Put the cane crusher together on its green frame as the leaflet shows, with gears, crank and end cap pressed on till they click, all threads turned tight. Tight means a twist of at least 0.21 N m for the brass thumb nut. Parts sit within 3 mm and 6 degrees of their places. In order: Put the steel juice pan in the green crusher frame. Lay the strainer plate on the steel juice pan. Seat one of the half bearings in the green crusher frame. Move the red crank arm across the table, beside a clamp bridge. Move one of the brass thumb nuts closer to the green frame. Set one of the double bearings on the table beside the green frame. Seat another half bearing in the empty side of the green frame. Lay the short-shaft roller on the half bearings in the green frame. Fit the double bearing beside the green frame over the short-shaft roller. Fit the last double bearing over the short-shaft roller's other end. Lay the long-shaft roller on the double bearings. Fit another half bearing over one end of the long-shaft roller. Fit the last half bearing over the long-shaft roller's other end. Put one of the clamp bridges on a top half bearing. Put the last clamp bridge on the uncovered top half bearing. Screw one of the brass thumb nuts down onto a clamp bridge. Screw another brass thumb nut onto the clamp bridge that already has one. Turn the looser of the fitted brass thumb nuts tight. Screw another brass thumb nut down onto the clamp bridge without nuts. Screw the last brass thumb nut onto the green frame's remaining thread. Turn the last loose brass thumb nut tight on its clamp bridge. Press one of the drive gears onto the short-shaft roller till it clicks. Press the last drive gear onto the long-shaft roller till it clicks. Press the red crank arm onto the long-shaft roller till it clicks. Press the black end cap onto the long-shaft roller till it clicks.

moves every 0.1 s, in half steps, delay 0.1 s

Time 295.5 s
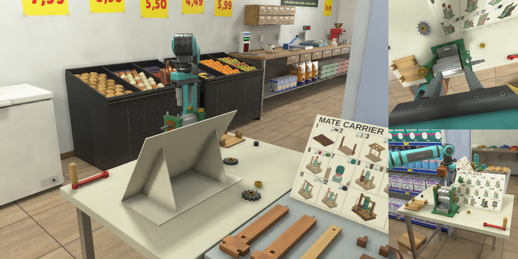C518 R487583579501600500433501426050

R395522401498426501500
R401536407498426501500
R418560421498428501500
R432584437498430501500
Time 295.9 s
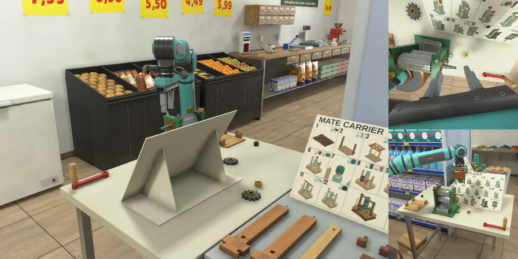C518 R471586563501600500468501405050

R453608456499428502500
R468628470498428502500
R483640483498424502500
R490646493498424500500
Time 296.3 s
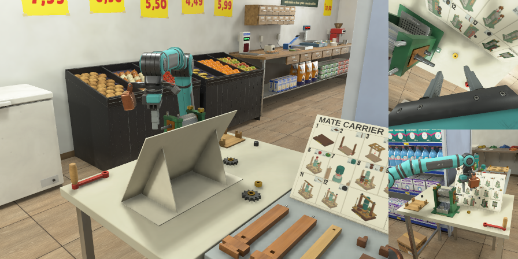C518 R461601554500600500506500400050

R496646499500426500500
R499638502500430500500
R501612503499442502500
R501582503497458501500
